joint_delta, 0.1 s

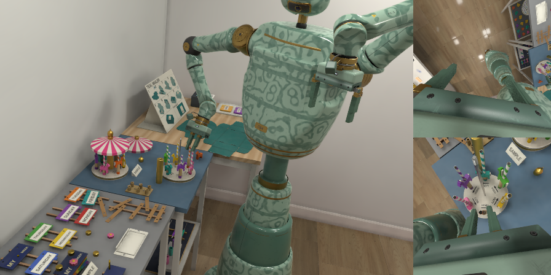R joints 30 77 -117 114 -33 -48 -48, 162 -371 116, 50 11 -86, 23 -97 0, 22. L joints 5 140 2 123 161 -83 47, 300 350 593, 0 0 -100, 0 -100 0, 110. Torso joints 556. Base. Camera 1250 880 948, -62 -66 -42, -76 65 11

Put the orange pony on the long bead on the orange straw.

R514554502564517507456504 B500500500
